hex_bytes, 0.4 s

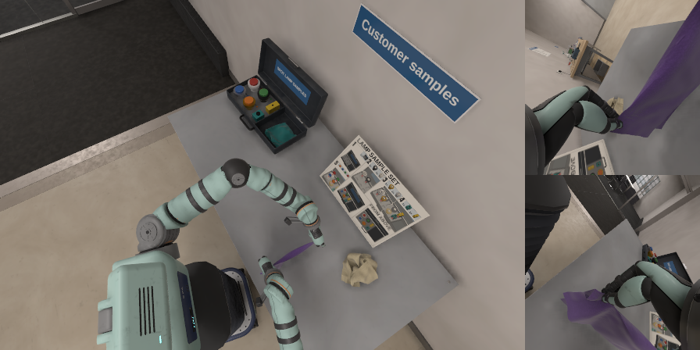R 1 1044 111, 12 99 5, -45 1 89, 0, tips 12 35 105, 19 43 106, 3 42 105. L 201 1043 213, 19 98 10, -45 0 89, 0, tips 12 -34 105, 14 -45 106, 3 -45 105. Base. Camera 1207, -1 90 44, 100 2 0

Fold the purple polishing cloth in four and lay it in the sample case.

7FB800802800800800FFF8008008008008008008008008007FC7FE808800800800FFF8008008008008008008008008007F77FE802
